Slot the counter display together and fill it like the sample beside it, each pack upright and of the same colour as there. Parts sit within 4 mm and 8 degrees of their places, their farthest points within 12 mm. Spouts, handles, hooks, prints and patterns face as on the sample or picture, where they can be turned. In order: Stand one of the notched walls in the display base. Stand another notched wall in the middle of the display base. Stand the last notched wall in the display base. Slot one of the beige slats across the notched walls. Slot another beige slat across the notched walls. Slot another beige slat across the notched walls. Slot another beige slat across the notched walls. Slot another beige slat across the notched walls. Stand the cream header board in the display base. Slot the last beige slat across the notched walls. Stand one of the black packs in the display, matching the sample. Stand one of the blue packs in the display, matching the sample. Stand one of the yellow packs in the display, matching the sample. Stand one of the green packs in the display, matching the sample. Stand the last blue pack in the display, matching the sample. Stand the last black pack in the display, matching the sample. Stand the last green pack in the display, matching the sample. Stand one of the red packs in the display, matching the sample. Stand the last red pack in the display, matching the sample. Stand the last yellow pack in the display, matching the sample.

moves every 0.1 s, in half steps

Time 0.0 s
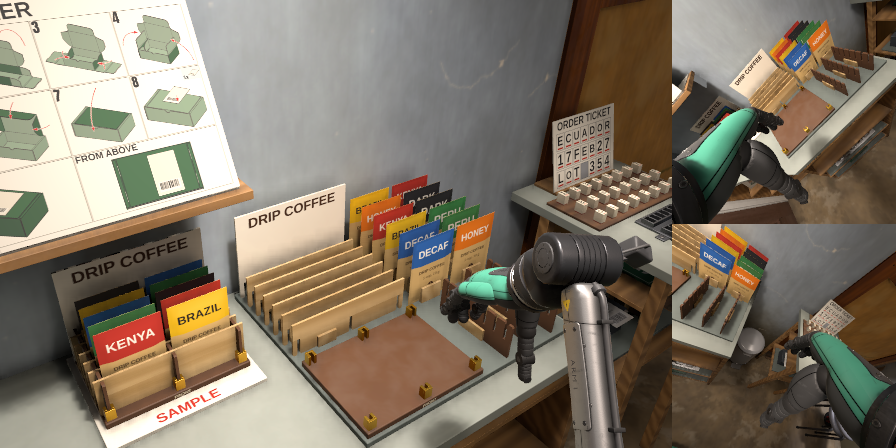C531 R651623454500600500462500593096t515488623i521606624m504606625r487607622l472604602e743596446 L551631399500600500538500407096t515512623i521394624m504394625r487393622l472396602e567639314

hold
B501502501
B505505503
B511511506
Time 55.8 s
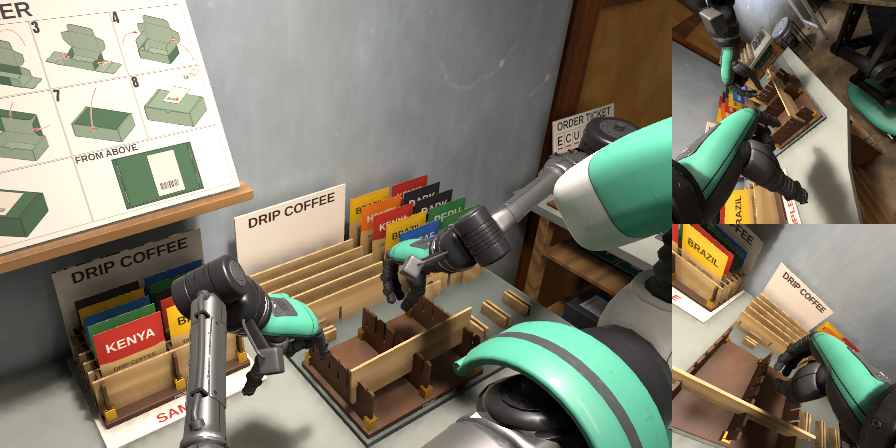C531 R526654447493599509442489580008t515535624i524559626m506558625r490540565l478539559e609602478 L486650403490598515418500442071t515512623i515395624m506456575r490460566l479461559e486611304

R441534585
R442542584 L508500506
R443544582 L524502515
R444542580 L545504530
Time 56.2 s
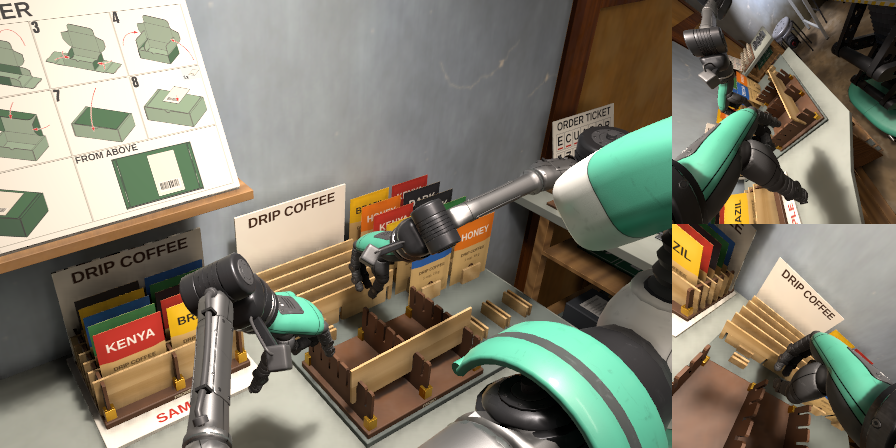C531 R513662464493599509442489581008t515535624i524559626m506558625r490540566l478539559e608607479 L489650405490598514419500442071t515512623i515395624m506456575r490460566l479461559e485611305

R445540579 L562508545
R452536569 L573510556
R462530552 L579510558
R477518532 L584510558e470514565
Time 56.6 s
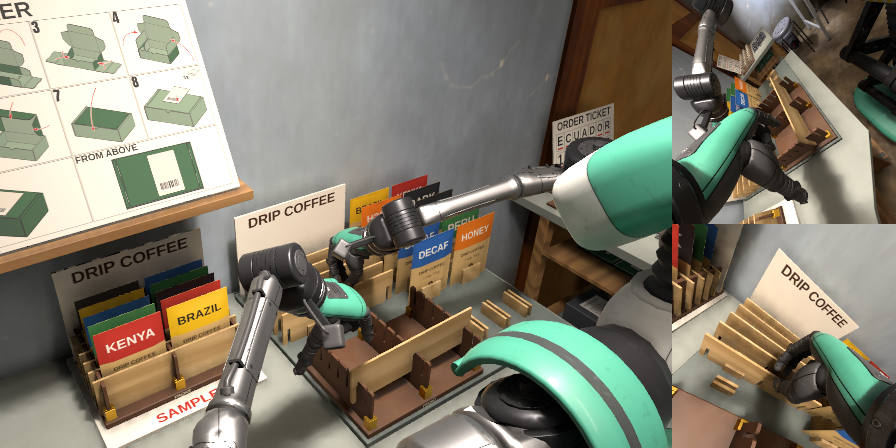C531 R504669477493599509442489581008t515535624i524559626m506558625r490540566l478539559e604611477 L504652416490598514418500442071t515512623i515395624m506456575r490460566l479461559e480614314

L584510558
R499502502 L584508558
R501502498502500501500 L582510557500500500500
R500500500 L581510559
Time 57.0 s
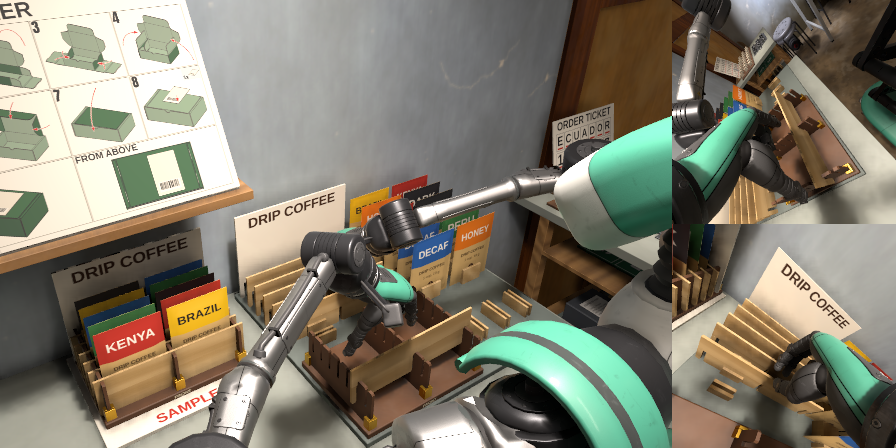C531 R504669478493599509442488580008t515535624i524559626m506558625r490540566l478539559e604611477 L521654428490598514418500442071t515512623i515395624m506456575r490460566l479461559e474618330

L579510558e487512592
L566514548
L545522530
L524522515
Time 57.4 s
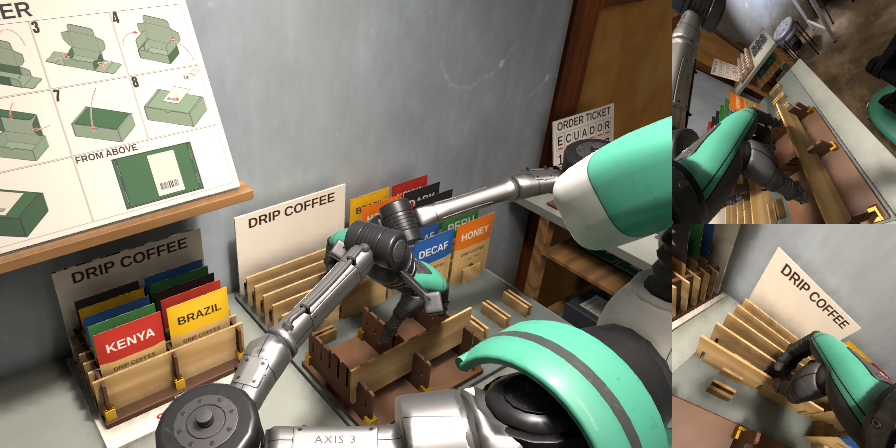C531 R504669478492599509442488580008t515535624i524559626m506558625r490540566l478539559e604611477 L533658437490598514418500442071t515512623i515395624m506456575r490460566l479461559e473620347

L509512504
hold
L500500500
L500500500
R500508500 L498506499
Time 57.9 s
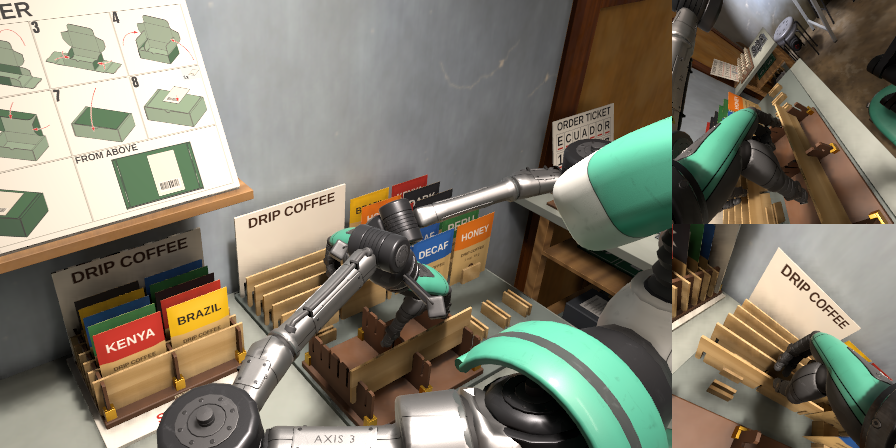C531 R504669478492599509442488580008t515535624i524559626m506558625r490540566l478539559e604611477 L533659437490598515418500442071t515512623i515395624m506456575r490460566l479461559e473621348

R500524500 L497514498
R500536500 L497522498
R500536500 L500524500
R501526498 L502526501
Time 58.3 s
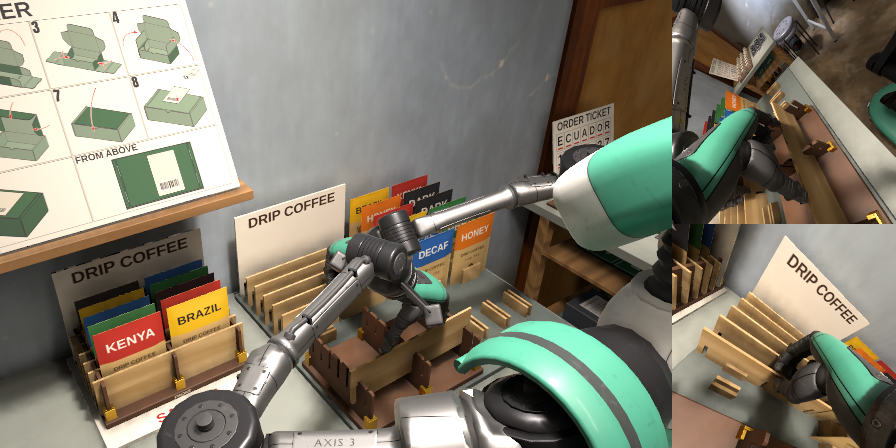C531 R504675478493599509442488580008t515535624i524559626m506558625r490540566l478539559e603614477 L533662437490598515418501442072t515512623i514394623m506456575r490460566l479461559e473622347

R501514498 L501532498
L501538498t501500500
L502540501i504504502
L502526504i502502501
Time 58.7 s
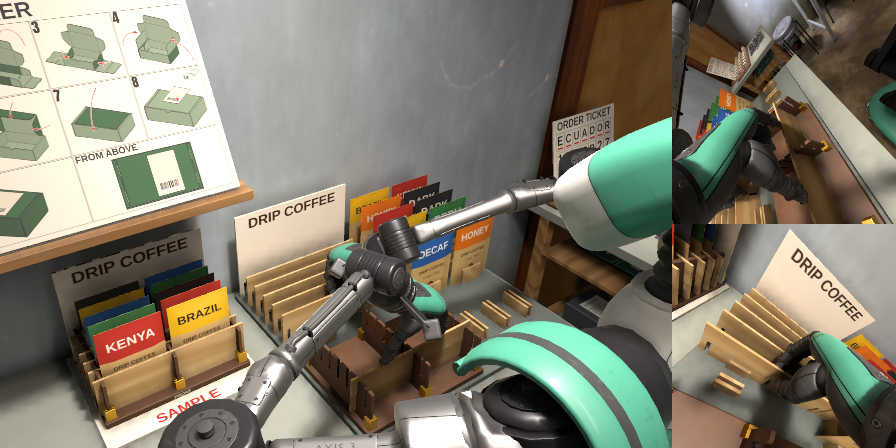C531 R504677478492599509442488580008t515535624i524559626m506558625r490540566l478539559e603615477 L533668437491598515418501442072t515512623i515394624m506456575r490460566l479461559e473625346

Rm500501500 L500518500
L500512497i500499500
hold
R499500502 L500510500
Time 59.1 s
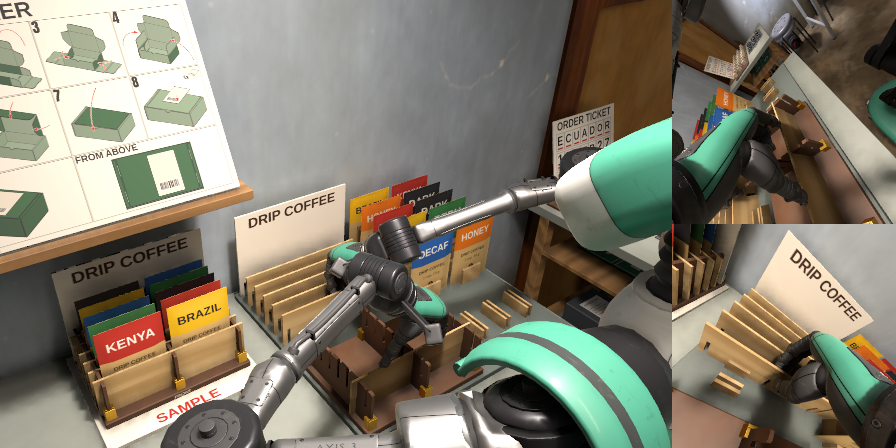C531 R504677478492599509442488580009t515535624i524559626m506559625r490540566l478539559e603615477 L534669437490598515418500442073t514513623i515394624m506456575r490460566l479461559e474625347

Lt502499501
hold
L498510499t502498501
Rt500503500i500496500m500498501 L497506498
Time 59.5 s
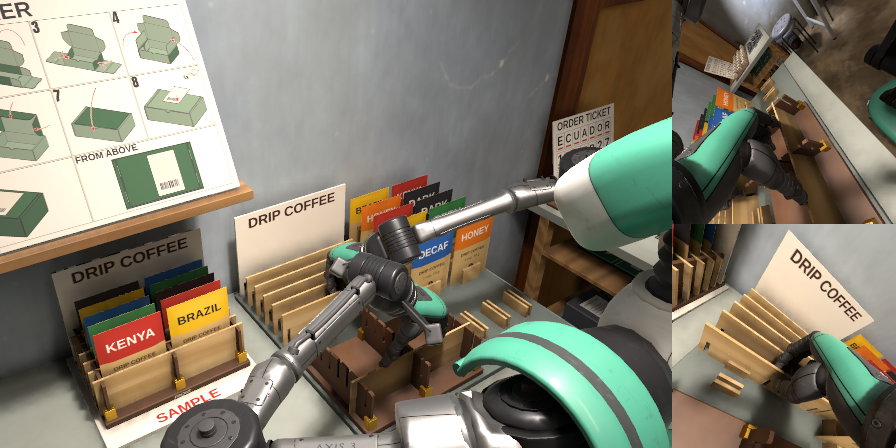C531 R504677478492599509442488580008t515535624i524559626m506559625r490540566l478539559e603615477 L534669437490598515418501442073t514513623i515395624m506456575r490460566l479461559e474625347

Rt500505500i500494500m500496500 L494490495t503498501
Ri500494500m500495500 L485472489
Rt500505500i500494500m500494500 L462470467
Rt500499500i499499499m500497500 L438478443t499500500
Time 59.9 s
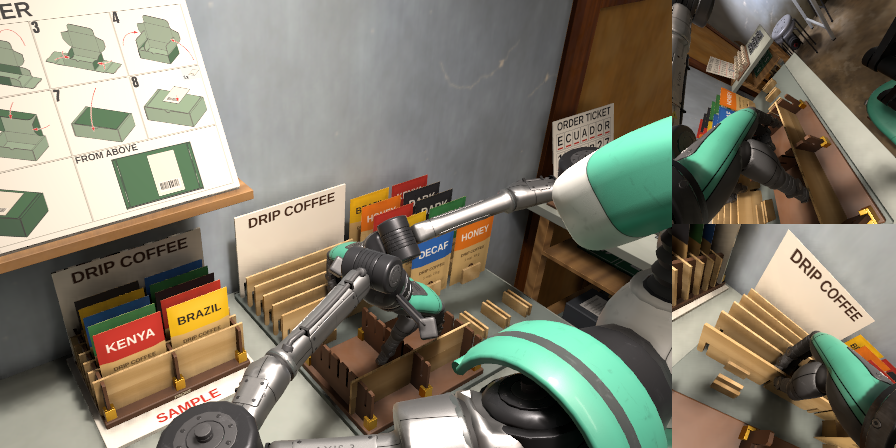C531 R504677478492599509442488580002t515538625i524555626m507555625r490540566l478539559e603615477 L532666436490598515418500442070t516511623i516395624m506456575r490460566l479461559e473623342

Rt501508497i498495498m499497498r500500499 L423488429t499501500
R501498498t502516493i498492496m499495496r500500497l501500498 L417488430
R500482500t503523491i498490496m499493495 L415482433
R500462500t502520492r500500497l501501497 L413474437
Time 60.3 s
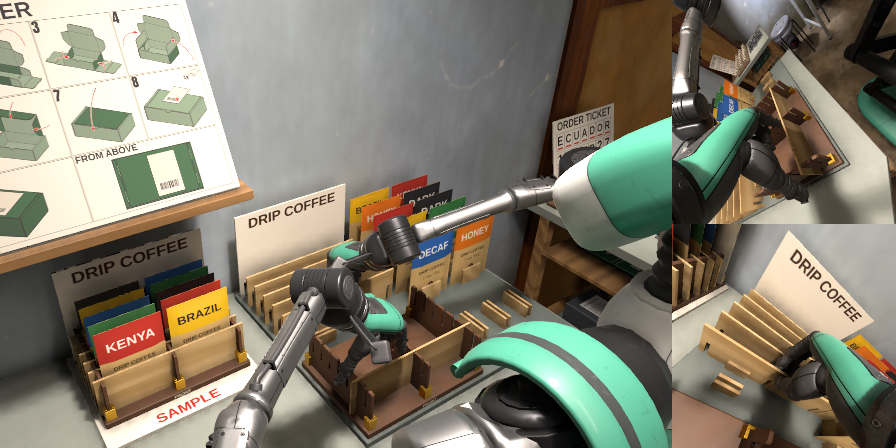C531 R504676478493599509442488580000t515540624i524553626m506554625r490540564l479539558e603614477 L513663421490598515418500442071t516512623i516395624m506456575r490460566l479461559e477618321

R501446498i497490496m500492496r500500497 L413464442
R502440497l501500498 L414460445
R507436490r500500497l500500498 L416456449
R514436481 L420456454
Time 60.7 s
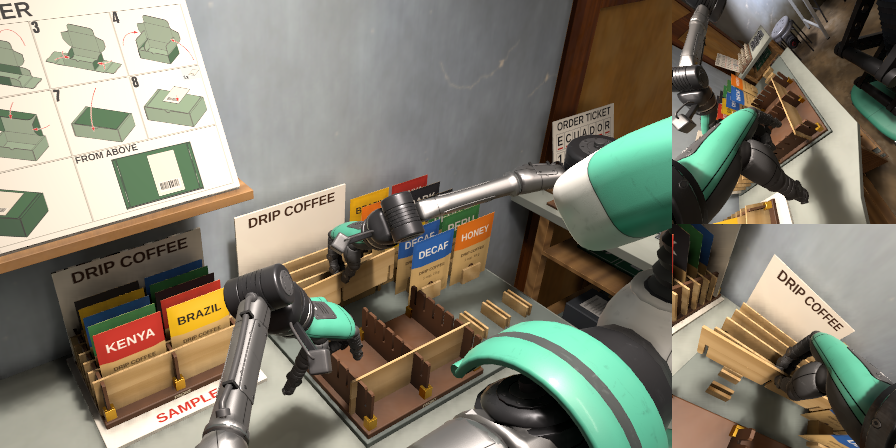C531 R504664477492599509442488580000t515540624i524553626m507554625r490540561l479540555e605609477 L496655409490598515418500442071t516512623i516395624m506456575r490460566l479461559e483612308

R524438463r500501497l500500498 L436464466
R537446445 L454474474
R549458429r500501498l500501498 L476486485
R560472417498500499500
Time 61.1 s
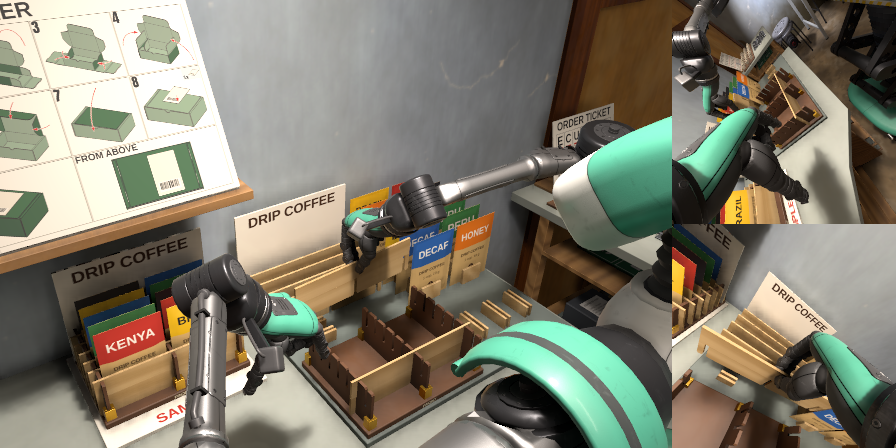C531 R511653467492599510442488580000t515540624i524553626m507554625r490541558l478540553e608603478 L485650404490598514418500442071t516512623i516395624m506456575r490460566l479461559e486611304

R563482413
R563484410r500501499l500501498
R562488411
R557496418
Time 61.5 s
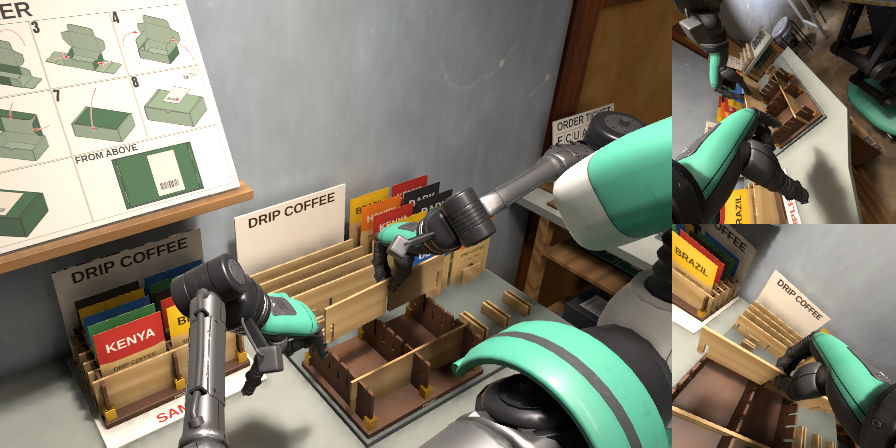C531 R524649449492599509442488580000t515540624i524553626m507554625r490542557l478542551e610600478 L485650403490598514418500442071t516512623i516395624m506456575r490460566l479461559e486611305

R539516442r500501499
R521534468
R508530489
hold
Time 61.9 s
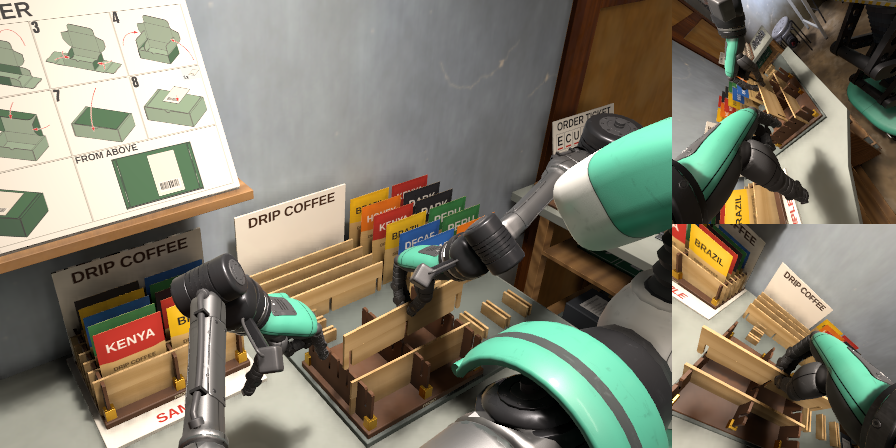C531 R530654441492599509442488580000t515540624i524553626m507554625r490543556l478542550e608601478 L485650403490598514418500442071t516512623i516395624m506456575r490460566l479461559e486611305

R500500500498500499500
hold
hold
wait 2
Rl501499502
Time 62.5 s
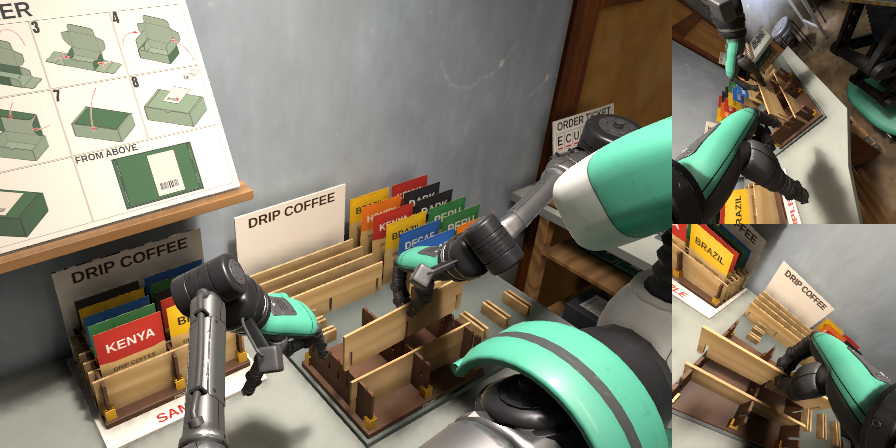C531 R530654441493599508442489580000t515540624i524553626m507554625r490543556l478542550e608601478 L485650404490598514418500442071t516512623i516395624m506456575r490460566l479461559e486611305

hold
hold
Rl501499501
hold
Rl501499501
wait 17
R502504501498504503500
R504508501496506505500
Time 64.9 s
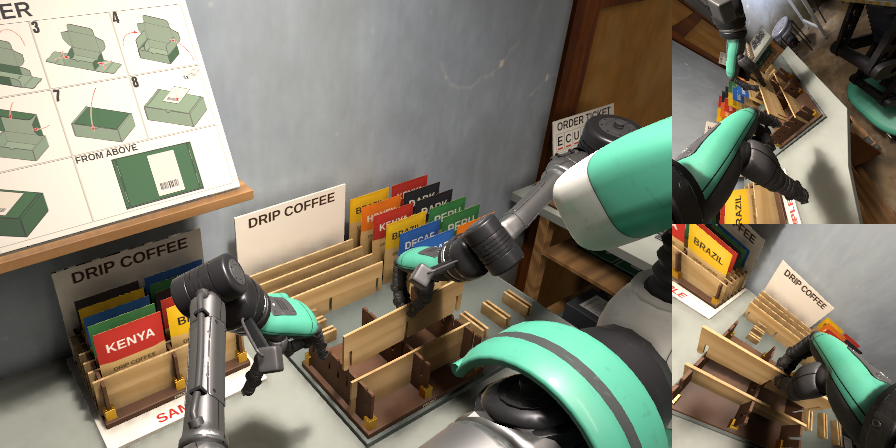C531 R530654441492599508442489581000t515540624i524553626m507554625r490543556l479540553e608601478 L485650403490598514418500442071t516512623i516395624m506456575r490460566l479461559e486611305

R503508500
R500506500
R500514500
R500524500
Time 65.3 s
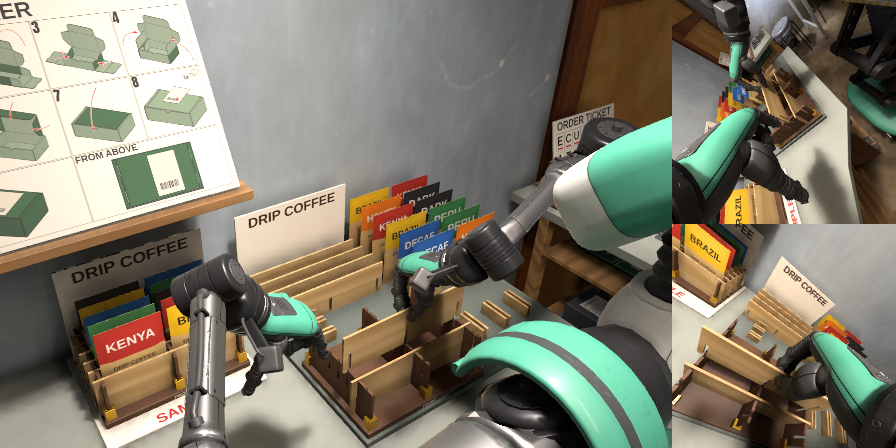C531 R530656441491599507444489582000t515540624i524553626m507554625r490543556l479540553e608603478 L485650403490598514418500442071t516512623i516395624m506456575r490460566l479461559e486611305

R500530500
R500530500
R502530501
R502528501
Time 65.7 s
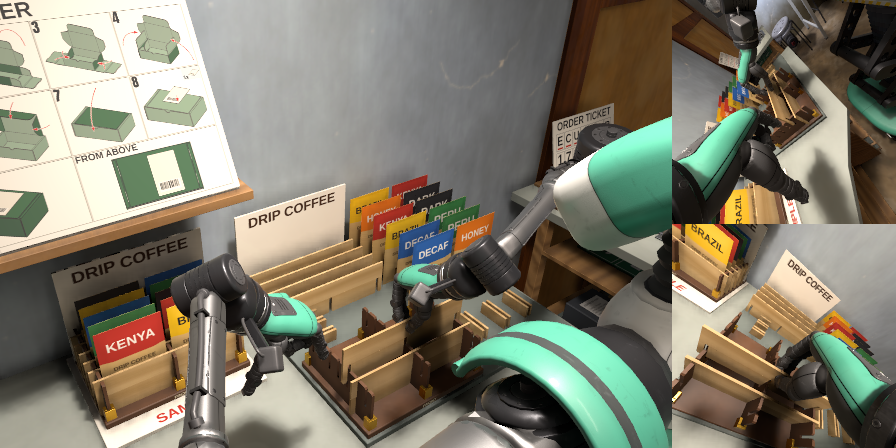C531 R530663441491599507444489582000t515540624i524553626m507554625r490543556l479540553e608605478 L485650403490598514418500442071t516512623i516395624m506456575r490460566l479461559e486611305

R500524500
R500520500
hold
hold
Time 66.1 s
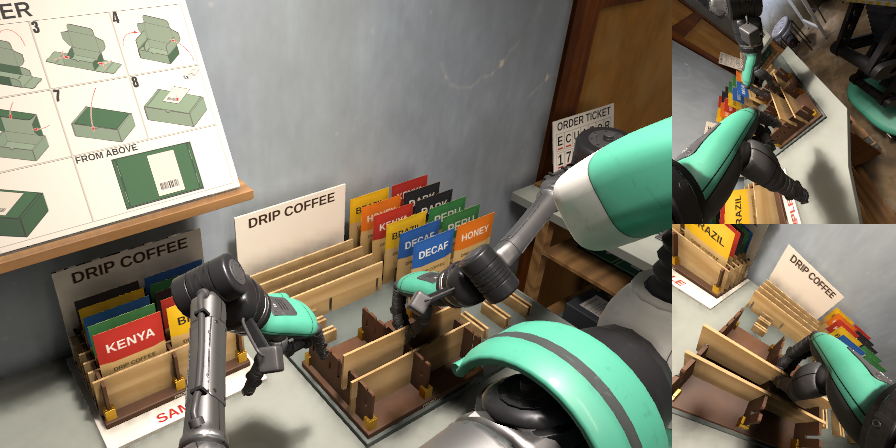C531 R530666441491599507444489582000t515540624i524553626m507554625r490543556l479540553e607607478 L485650404490598514418500442071t516512623i516395624m506456575r490460566l479461559e485611305

R500502500
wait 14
Rt501513496i498493498m499495498l500499501
Rt500503499i500498499m500499499l500500501
Rt500499500i500501500m500501500l500501500
Rt500499500i500502500m500501500l500501500
Rt500498500i500502500m500502500
Rt500498500i500503500m500503500
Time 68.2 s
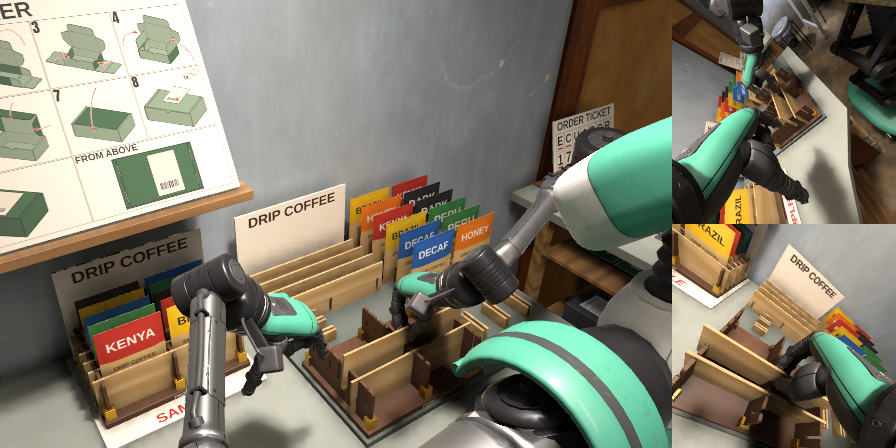C531 R530666441491599507444489582003t514538624i524555626m507556625r490543556l478540553e607607478 L485650403490598514418500442071t516512623i516395624m506456575r490460566l479461559e486611305

Rt501497500
Rt501498500i500503500r500499501
Rr500497503l500500502
Rr500498506l500500503
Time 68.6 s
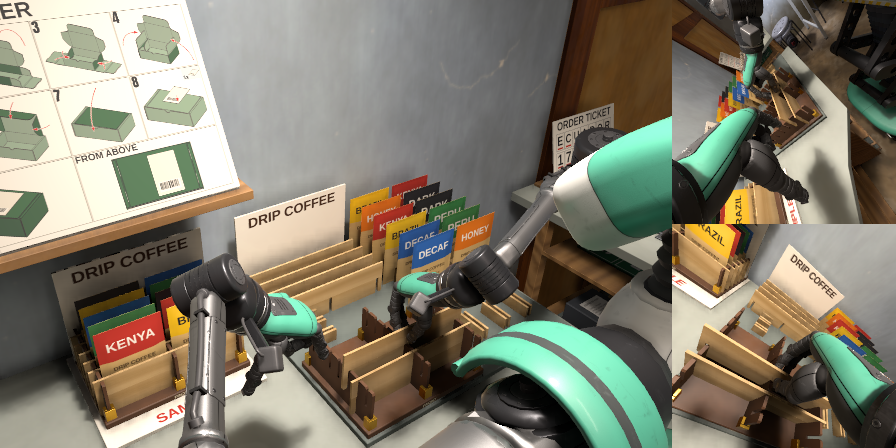C531 R530666441491599507444489582008t515535624i524559626m507558625r490541557l478540553e607607478 L485650403490598514418500442071t516512623i516395624m506456575r490460566l479461559e486611305

Rm499500500r500499504l500500503
Rr500500503l500500503
R500492500r500500502
R500472500
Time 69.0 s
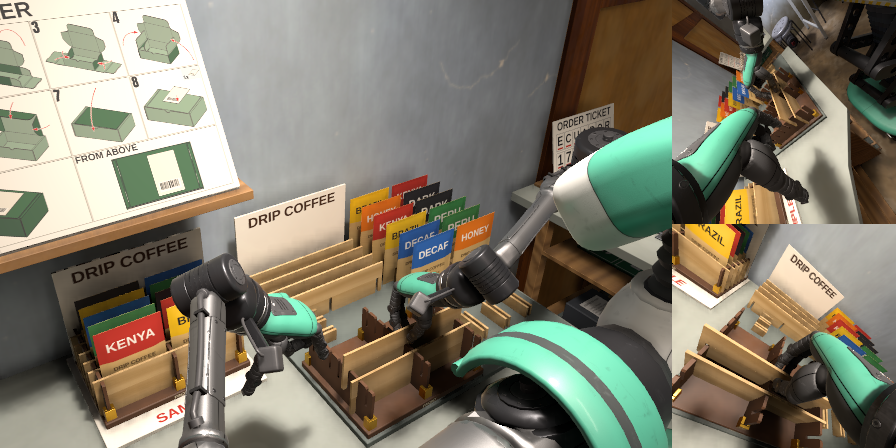C531 R530666441491599507444489582009t515535624i524559626m506559625r490540562l478540557e607607478 L485650403490598514418500442071t516512623i516395624m506456575r490460566l479461559e486611305

R496450505r500500502l501500501
R485438521r500500502l501500501
R469444542r500500502
R453478565r500500502l500499501
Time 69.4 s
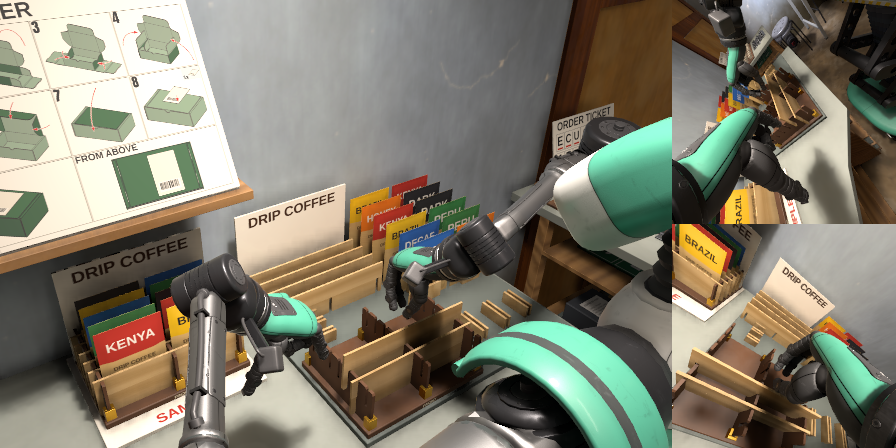C531 R527655445491599507444489582009t515535624i524559626m506559625r490540564l479540558e609602478 L485650403490598514418500442071t516512623i516395624m506456575r490460566l479461559e486611305

R443510582501498498500 L504500505
R438528589 L517502517
R437530590503498500500 L535504530
R438532589 L553506546
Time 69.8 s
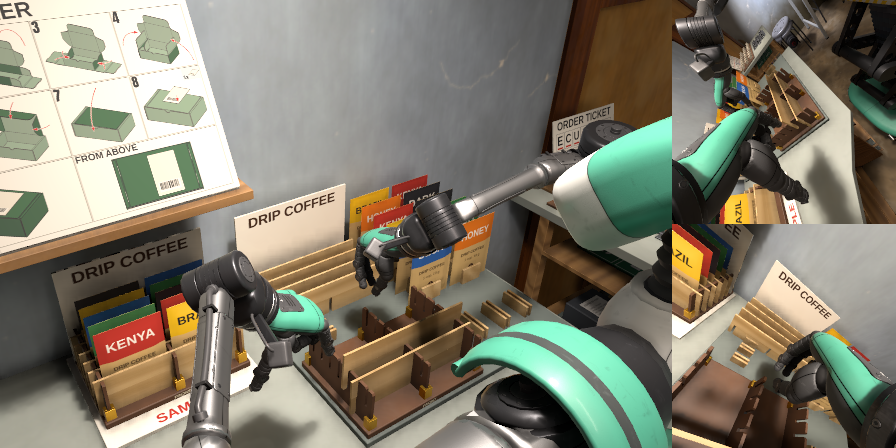C531 R515659463493599507443490581009t515535624i524559626m506559625r490540566l478539559e608604478 L489650407490598514419500442071t516512623i516395624m506456575r490460566l479461559e484612307

R438530589502498501500 L567506558
R439530587502498501500 L573508566e468516558
R444532580 L576508565e470512565
R458534558503498502500 L576508565
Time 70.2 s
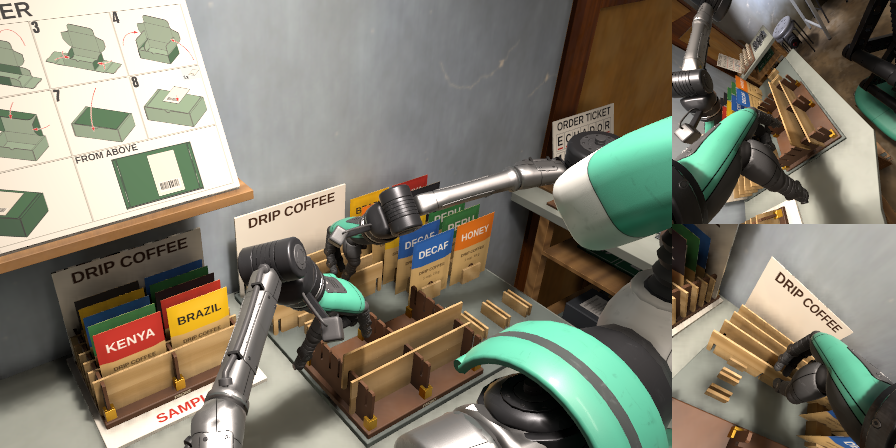C531 R504664478493599508442489581009t515535624i524559626m506559625r490540566l478539559e603609477 L501652417490599514418500442071t516512623i516395624m506456575r490460566l479461559e478615319

R475534534 L578508566
R489522515 L578508566
L578508566
L576508565
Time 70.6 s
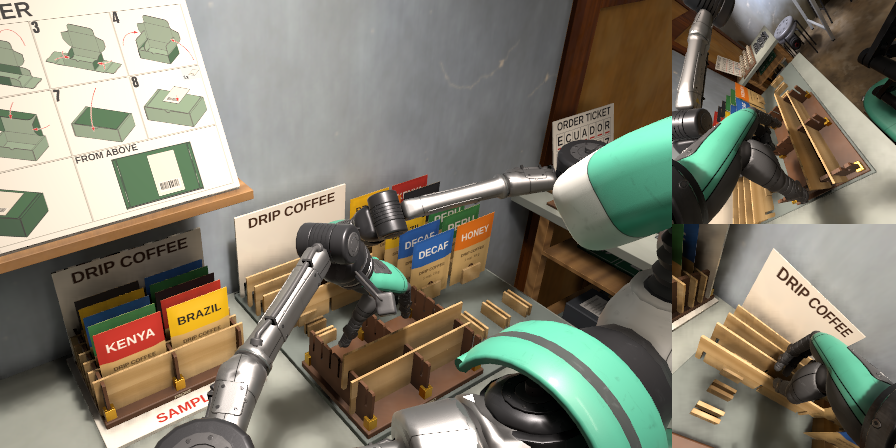C531 R499670485492599509442488580009t515535624i524559626m506559625r490540566l478539559e601611476 L517653431490598514418500442071t516512623i516395624m506456575r490460566l479461559e473619337

L567510558
L548520542e501506557
L528524526
L511516508
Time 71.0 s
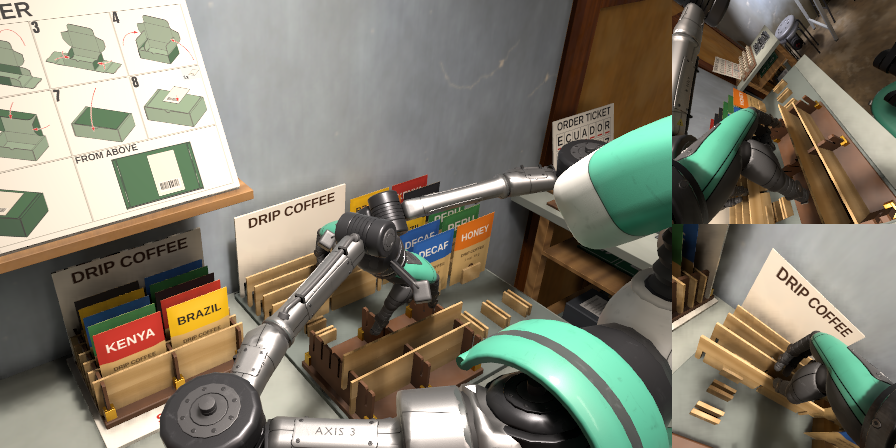C531 R499670485492599509442488580009t515535624i524559626m506559625r490540566l478539559e601611475 L530657442490598514418500442071t516512623i516395624m506456575r490460566l479461559e473620351

hold
hold
hold
hold
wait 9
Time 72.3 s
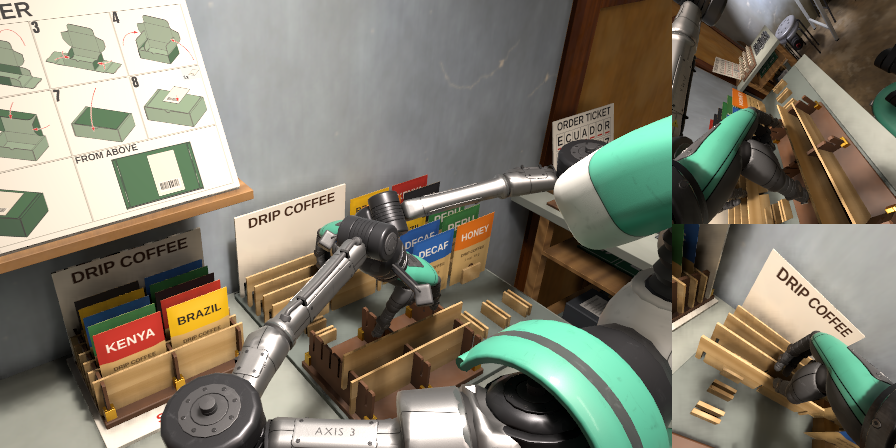C531 R499670485492599509442488580009t515535624i524559626m506559625r490540566l478539559e601611476 L530658442490598515418500442071t516512623i516395624m506456575r490460566l479461559e473621351

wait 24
R501516498 L502512501
R501530498 L502522501
R500538500 L502528501
R500532500 L500526500
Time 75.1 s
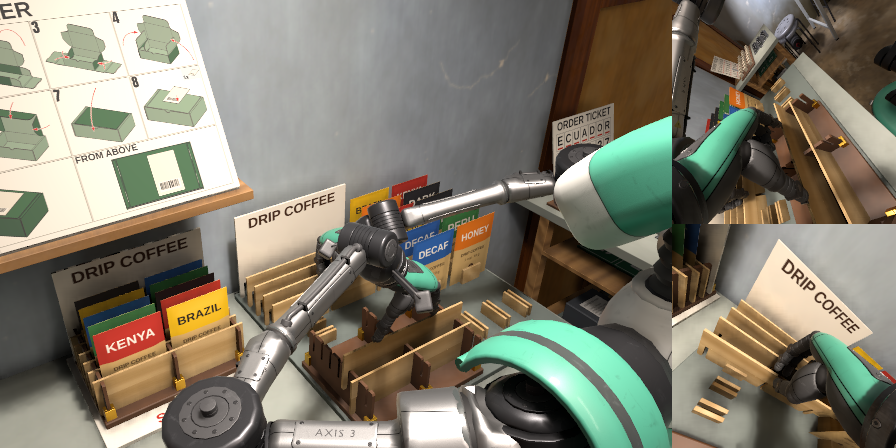C531 R499674484492599509442488580009t515535624i524559626m506559625r490540566l478539559e601613475 L530661442490598515418500442072t515513623i516395624m506456575r490460566l479461559e473622351

R500520500 L500528500
L498534499t501498501
L496536499
L497532498t502497501i499499499
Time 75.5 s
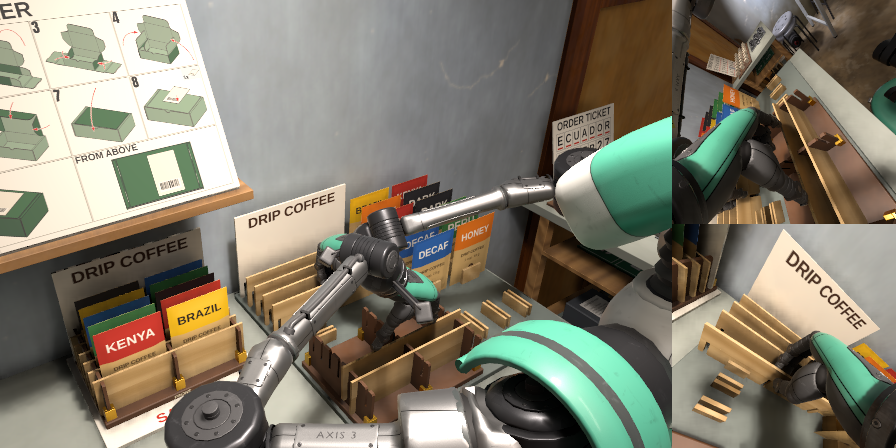C531 R499677484492599509442488580008t515535624i524559626m506558625r490540566l478539559e601615475 L530667442489598514418499442072t515513623i516395624m506456575r490460566l479461559e474624350

Rm500501500 L498524499t501499500
L501516498i500498499
L501512498
hold
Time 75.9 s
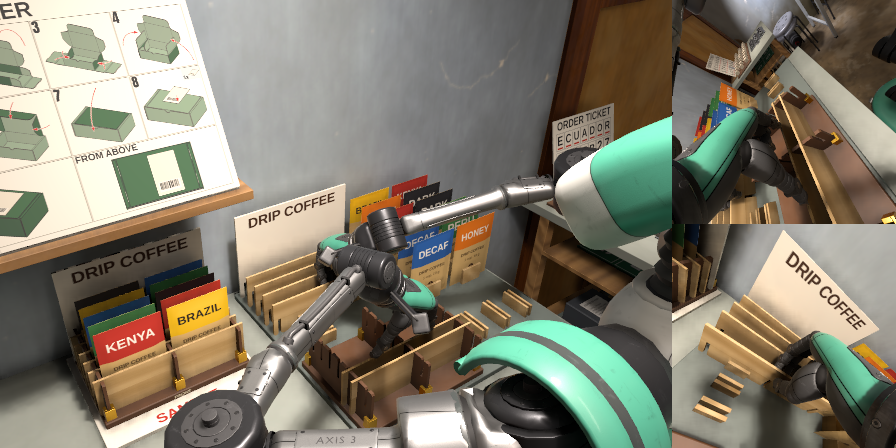C531 R499677484492599509442488580009t515535624i524559626m506559625r490540566l478539559e600614475 L530669442490598515418501442071t514513622i514397624m506456575r490460566l479461559e474625350

Lt501499501i501496499
hold
Lt502498501i502496499
Li502497499
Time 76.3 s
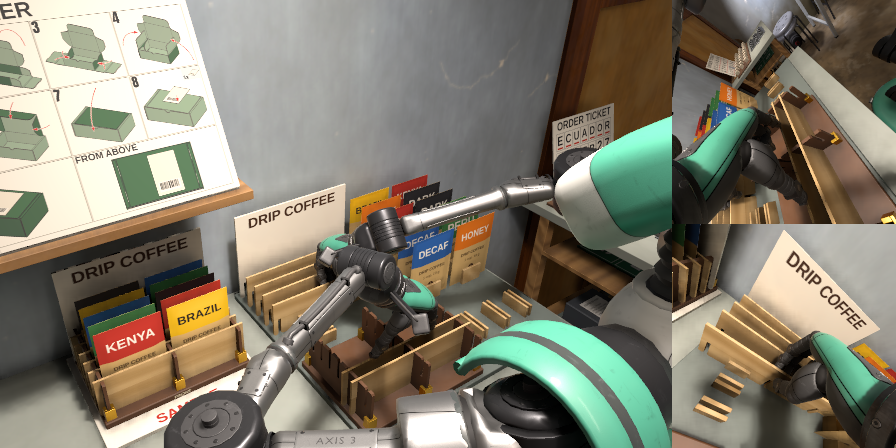C531 R499677484492599509442488580009t515535624i524559626m506559625r490540566l478539559e600615475 L530669442490598515418501442073t514513622i514394624m506456575r490460566l479461559e474625349

Rt500505500i500494499m500496500 L498498499
L495478494t503497501
R500500500i500494500m500496500 L478468476t504498500
Rt500499500i500499500m500496500 L451472452t501500500i500499500
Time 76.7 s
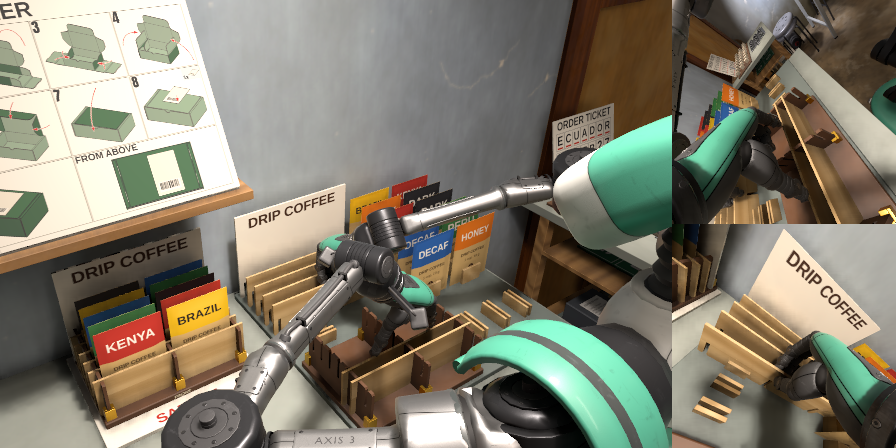C531 R499677485492599509442488580002t515538625i524555626m506556625r490540566l478539559e601615475 L528666441490598515418500442070t517511623i516394624m506456575r490460566l479461559e473624347

Ri500501500m500495500 L432484431t499502500i499500500
Rt500506498i499497499m500499499 L423490422t499502500
R500490500t501515495i498493497m500497497r500501498l501500498 L422486424t498501500
R500472500t502522492i498489496m499493495r500500497 L420478427t499500500
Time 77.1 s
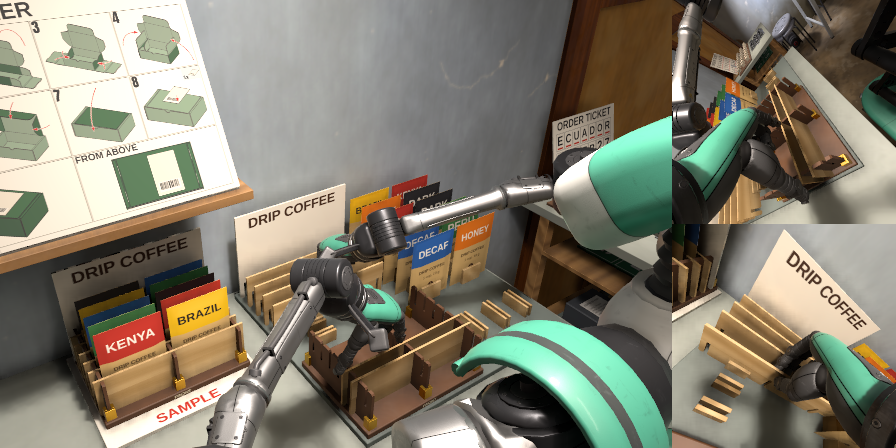C531 R499677484492599509442488580000t515539624i524554626m506555625r490540565l479539559e601614475 L513663426490598515418500442072t516512623i515394624m506456575r490460566l479461559e476619326

R500452500l501501497 L420470430
R501444498m499492496r500500497e505482504 L419462434
R506440492r500500497l501500498 L421458438
R511436485i497490496l500500498 L423454442
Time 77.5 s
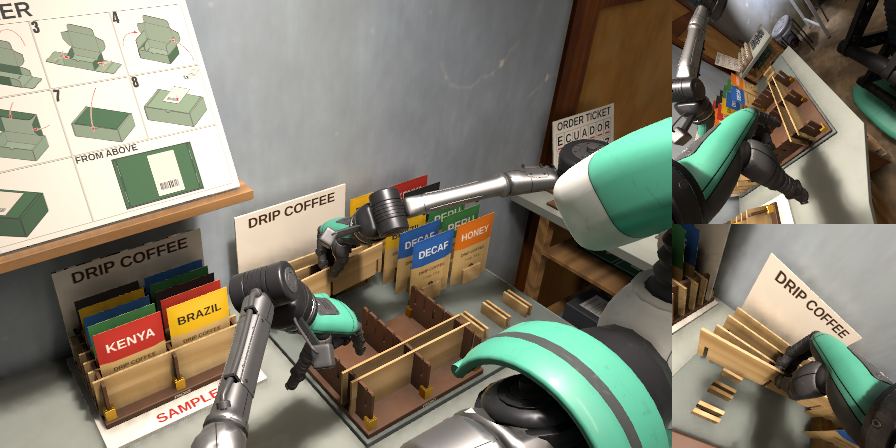C531 R499666484492599509442488580000t515540624i525553625m505555625r491540562l479540556e602611476 L497656412490598515418500442072t515512623i515394624m506456575r490460566l479461559e482614311

R520436472t503519492r500500497l500500498 L433458449
R532444456500500497500 L449468461500500500500
R545458438r499500497l500501498 L469480475
R554474423
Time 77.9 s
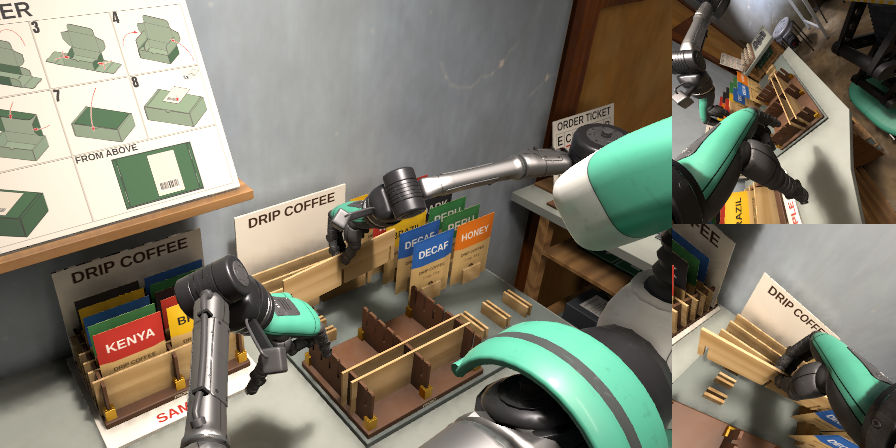C531 R505655476492599509441488580000t515540624i524554625m505555625r490540559l479540553e606604477 L486650404490598515418501442072t515512623i515394624m506456575r490460566l479461559e486611304

R561486413 L497498498
R563490410r500501499l500501498
R565490411
R562492411
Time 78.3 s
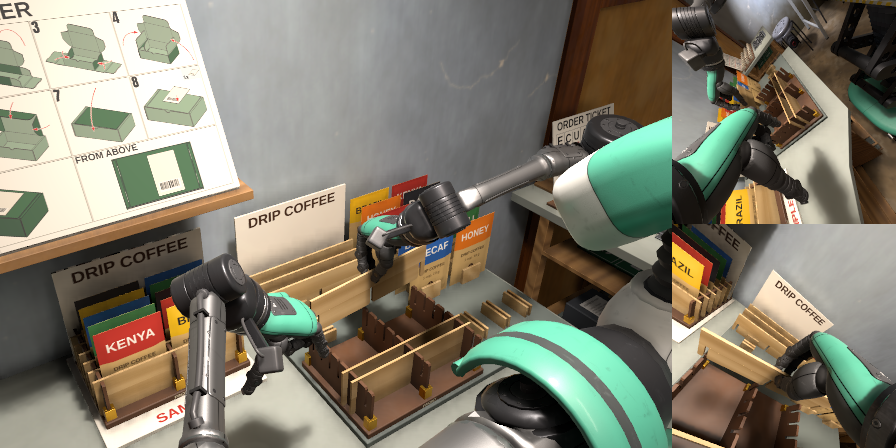C531 R518652458492599509441488580000t515540624i524554625m505555625r490541557l478541551e610601478 L485650404490598515418500442072t515512623i515394624m506456575r490460566l479461559e486611304

R552500424r500501499
R537514445
R522520469
Ri497489496r500502499
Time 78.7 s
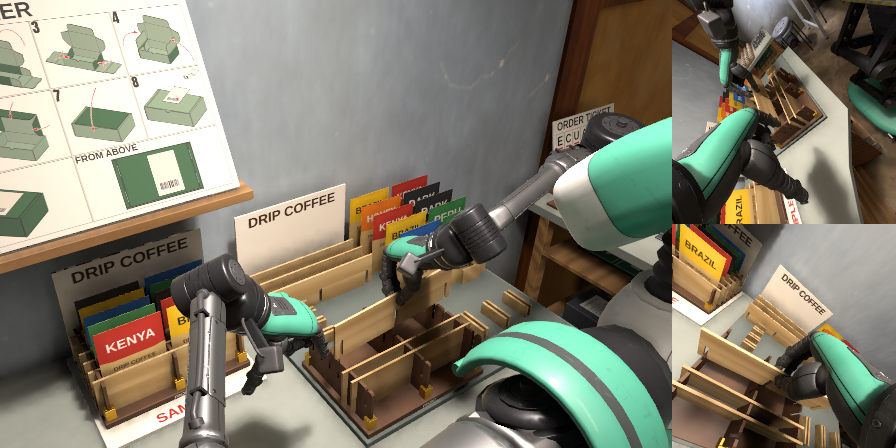C531 R526653447492599509442488580000t515540624i524554625m505555625r490542556l478541551e609601478 L485650404490598515419500442072t515512623i515394624m506456575r490460566l479461559e486611304

R502504497
R500500500498500499500
hold
R500498500
